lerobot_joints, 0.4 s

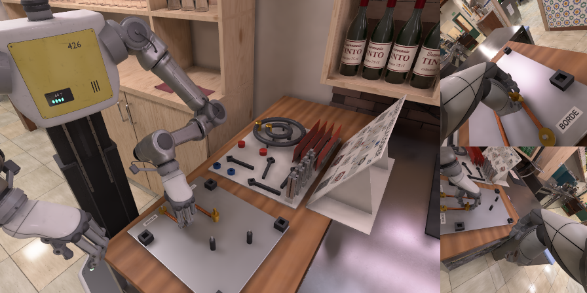R joints 47 65 -50 130 64 -61 22, 565 -176 221, 0 -1 -100, 64 77 0, 38, tips 14 24 134, 25 78 135, 6 78 135, -11 78 131. L joints 24 32 -63 124 1 -88 68, 493 78 43, 0 0 -100, -99 12 0, 20, tips 15 -31 134, 26 -67 136, 7 -67 136, -11 -43 71. Torso joints 863. Base. Camera 990 -165 676, -63 52 -58, 66 75 -5
{"right_j1.pos": 46.7, "right_j2.pos": 64.7, "right_j3.pos": -49.6, "right_j4.pos": 129.6, "right_j5.pos": 63.7, "right_j6.pos": -60.7, "right_j7.pos": 22.4, "right_grip.pos": 37, "right_thumb_x.pos": 14.1, "right_thumb_y.pos": 23.6, "right_thumb_z.pos": 134.0, "right_index_x.pos": 24.7, "right_index_y.pos": 78.0, "right_index_z.pos": 135.4, "right_middle_x.pos": 6.3, "right_middle_y.pos": 78.1, "right_middle_z.pos": 135.1, "right_ring_x.pos": -11.2, "right_ring_y.pos": 78.2, "right_ring_z.pos": 131.3, "left_j1.pos": 24.4, "left_j2.pos": 32.2, "left_j3.pos": -63.2, "left_j4.pos": 123.9, "left_j5.pos": 1.4, "left_j6.pos": -88.3, "left_j7.pos": 68.3, "left_grip.pos": 19, "left_thumb_x.pos": 15.3, "left_thumb_y.pos": -30.7, "left_thumb_z.pos": 134.3, "left_index_x.pos": 25.9, "left_index_y.pos": -66.7, "left_index_z.pos": 135.9, "left_middle_x.pos": 6.8, "left_middle_y.pos": -66.6, "left_middle_z.pos": 136.0, "left_ring_x.pos": -10.7, "left_ring_y.pos": -43.4, "left_ring_z.pos": 71.2, "t1.pos": 862.9, "forward.pos": 0.0, "left.pos": 0.0, "turn_left.pos": 0.0}

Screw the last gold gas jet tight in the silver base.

{"right_j1.pos": 46.6, "right_j2.pos": 64.6, "right_j3.pos": -49.6, "right_j4.pos": 129.5, "right_j5.pos": 63.6, "right_j6.pos": -60.6, "right_j7.pos": 22.4, "right_grip.pos": 37, "right_thumb_x.pos": 13.9, "right_thumb_y.pos": 23.3, "right_thumb_z.pos": 134.0, "right_index_x.pos": 24.7, "right_index_y.pos": 78.4, "right_index_z.pos": 135.6, "right_middle_x.pos": 6.3, "right_middle_y.pos": 78.4, "right_middle_z.pos": 135.1, "right_ring_x.pos": -11.2, "right_ring_y.pos": 78.2, "right_ring_z.pos": 131.3, "left_j1.pos": 26.8, "left_j2.pos": 37.9, "left_j3.pos": -64.7, "left_j4.pos": 125.1, "left_j5.pos": 8.2, "left_j6.pos": -77.4, "left_j7.pos": 59.5, "left_grip.pos": 2, "left_thumb_x.pos": 16.5, "left_thumb_y.pos": -43.3, "left_thumb_z.pos": 131.2, "left_index_x.pos": 24.7, "left_index_y.pos": -60.5, "left_index_z.pos": 133.5, "left_middle_x.pos": 6.8, "left_middle_y.pos": -60.9, "left_middle_z.pos": 132.6, "left_ring_x.pos": -10.7, "left_ring_y.pos": -43.4, "left_ring_z.pos": 66.4, "t1.pos": 863.6, "forward.pos": 0.1, "left.pos": 0.0, "turn_left.pos": 0.0}
